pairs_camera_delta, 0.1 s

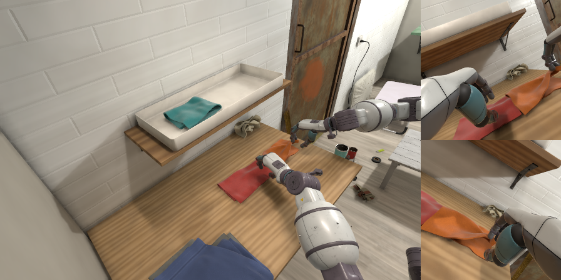R 445 10 1172, -13 68 72, -68 -59 43, 29, tips 21 36 153, 29 85 155, 6 84 154. L 252 130 1023, -5 37 93, 55 79 -28, 30, tips 22 -33 153, 30 -83 154, 6 -83 155. Base. Camera 844, -11 -78 -61

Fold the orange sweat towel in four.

R: position x=+1 y=-1 z=-2 rotation rx=-0.4 ry=+0.3 rz=-0.3 grip=+11 thumb thumb_x=+0 thumb_y=-4 thumb_z=+0 index index_x=+1 index_y=+6 index_z=-1 middle middle_x=+0 middle_y=+6 middle_z=-1 | L: position x=+0 y=+0 z=+0 grip=+1 thumb thumb_x=+0 thumb_y=+0 thumb_z=+0 index index_x=+0 index_y=-1 index_z=+0 middle middle_x=+0 middle_y=+0 middle_z=+0 | base forward=+0 left=+0 turn_left=+0.0
